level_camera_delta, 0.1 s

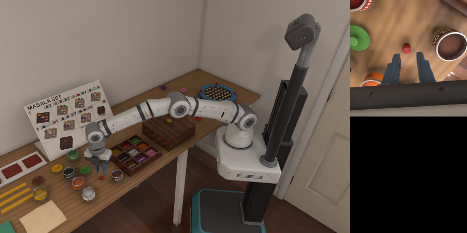R -304 936 858, 0 100 0, 98 -1 -18, 26. Base. Camera 1859, 3 58 81, 100 -5 0

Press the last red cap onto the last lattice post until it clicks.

R499506500500500500500 B500500500
